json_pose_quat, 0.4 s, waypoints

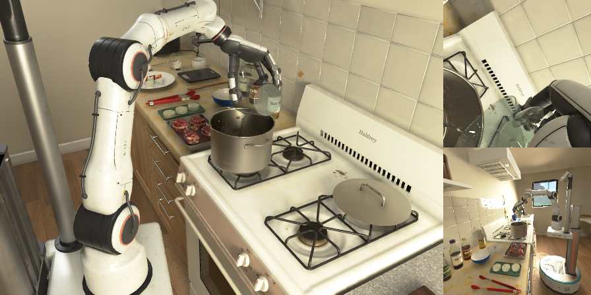R 533 361 320, 11 -46 -88, 97 23 0, 107, tips 28 2 178, 32 134 181, 4 128 179, -20 123 177, -43 112 157. Base. Camera 140 -695 793, 22 83 -51, 97 -26 0
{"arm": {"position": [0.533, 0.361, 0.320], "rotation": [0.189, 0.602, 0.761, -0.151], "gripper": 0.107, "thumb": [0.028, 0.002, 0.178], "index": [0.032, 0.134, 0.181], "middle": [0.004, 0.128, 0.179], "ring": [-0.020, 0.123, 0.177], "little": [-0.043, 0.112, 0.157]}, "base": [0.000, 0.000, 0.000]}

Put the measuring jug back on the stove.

{"arm": {"position": [0.530, 0.374, 0.324], "rotation": [0.229, 0.590, 0.751, -0.187], "gripper": 0.093, "thumb": [0.027, 0.032, 0.179], "index": [0.033, 0.125, 0.183], "middle": [0.005, 0.120, 0.179], "ring": [-0.019, 0.114, 0.176]}}
